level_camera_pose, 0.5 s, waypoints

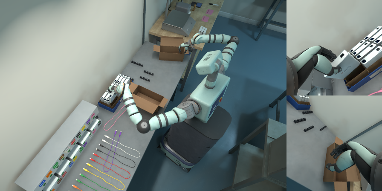R 397 1128 1307, 0 100 0, -87 0 50, 27, tips 12 20 104, 20 59 105, 5 59 105. L -195 1142 836, -8 98 16, 89 14 -43, 18, tips 12 -24 104, 20 -55 105, 5 -54 105. Base. Camera 1348, 3 81 58, 100 -3 0
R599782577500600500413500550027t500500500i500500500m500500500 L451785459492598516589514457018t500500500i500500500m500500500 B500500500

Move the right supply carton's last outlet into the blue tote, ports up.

L452796459492598516589514457003t501486496i499506498m500507498
